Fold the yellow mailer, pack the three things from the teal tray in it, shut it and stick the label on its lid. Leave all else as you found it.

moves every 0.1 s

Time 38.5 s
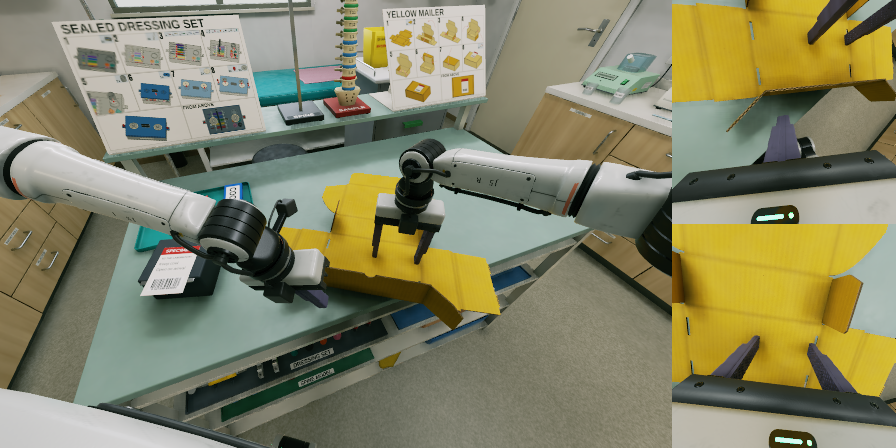C546 R536624341500600501598500479090e583539285 L491618308535593510593467482000e397528303

L471511500486505505500
L480508500490504503500e494498495
L489505501495502502500e498498498
L497502502
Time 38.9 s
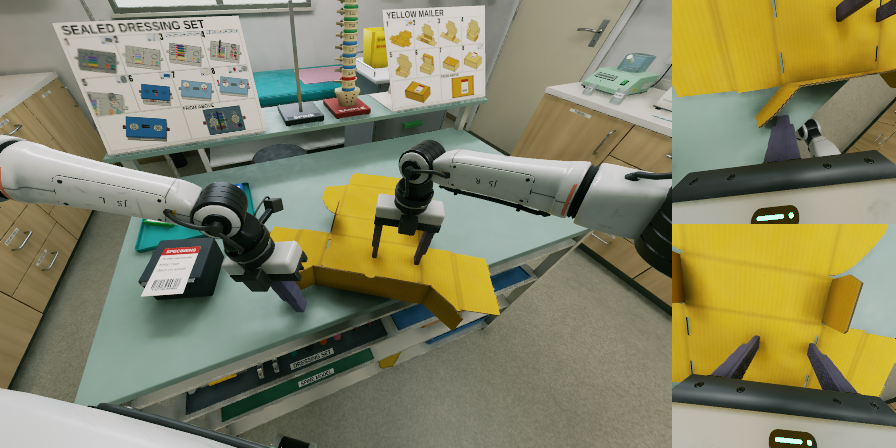C546 R536625341500600501598500479090e583540285 L481622308531595494593468482000e393528299

hold
hold
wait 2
L501502501
hold
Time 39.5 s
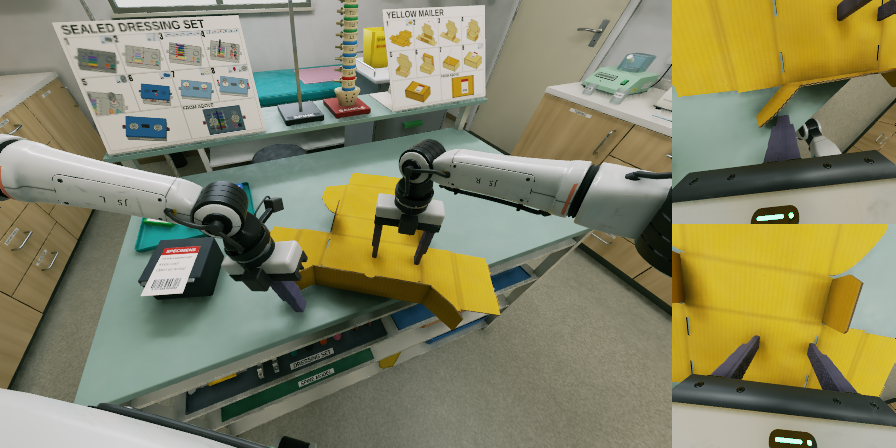C546 R536624341500600501598500479090e583540285 L481621308531595495593469482000e393528299

hold
hold
L495502509
L489501519500501500500
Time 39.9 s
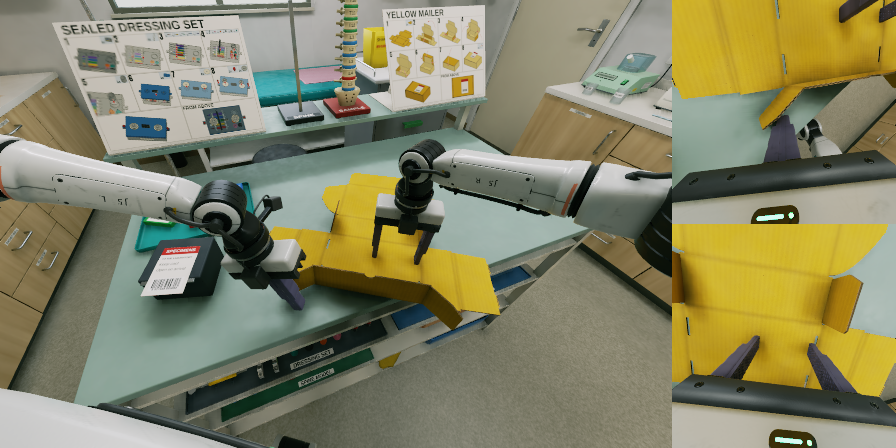C546 R536624341500600501598500479090e583540285 L480622310530595495593469481000e392529299

L484500529
L483500537499501500500
L491500541
L503500541
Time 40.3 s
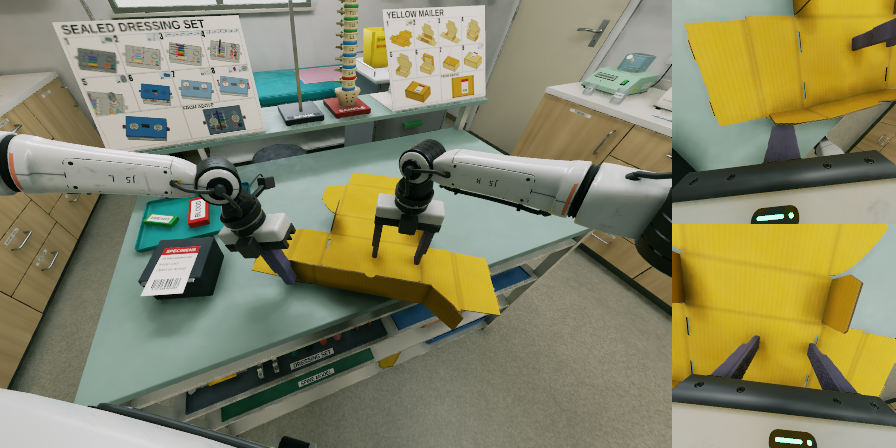C546 R536624341500600501598500479090e583540285 L475621325531595493593469480000e391530298

L518500536
L530502529e534498522
L538503520500500502500
L540504510500500504500
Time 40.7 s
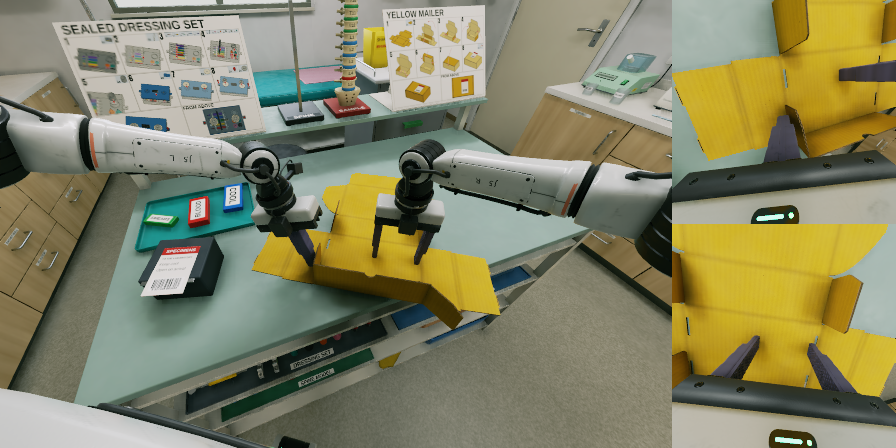C546 R536624341500600501598500479090e583540285 L488621335528596492593471480000e405530307

L535505495500500505500
L528505484501500505500
L519504480501500504500
L512504482
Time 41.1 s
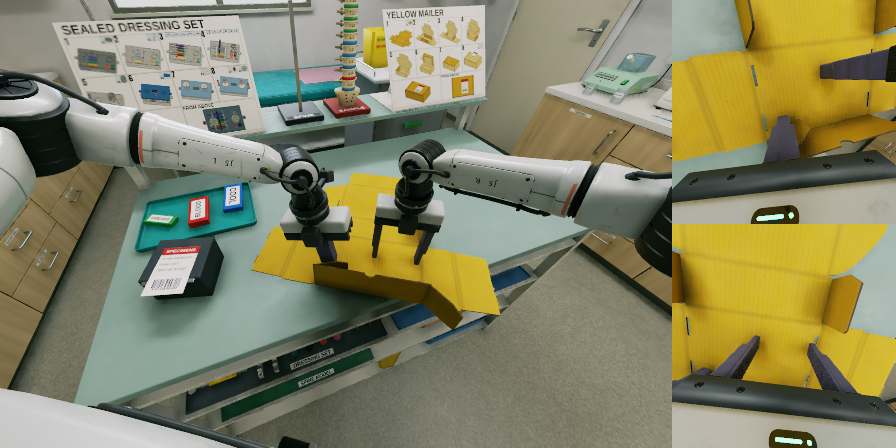C546 R536624341500600501598500479090e583540285 L499623328522597493595478480000e418528312

L506503490
L502502497
L501501500
hold
